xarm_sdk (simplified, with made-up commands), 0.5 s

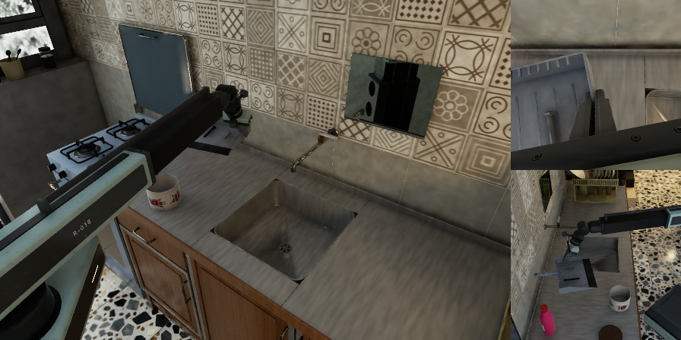R 556 877 1102, 25 42 -87, 86 -50 0, 3. Camera 486 -444 1816, 7 82 -57, 99 -11 -4
arm.set_servo_cartesian([556.1, 876.6, 1101.9, 179.9, -29.3, 59.7])
arm.set_gripper_position(22)

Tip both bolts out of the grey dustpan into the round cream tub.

arm.set_servo_cartesian([555.5, 876.1, 1104.5, 180.8, -29.2, 59.3])
arm.set_gripper_position(0)
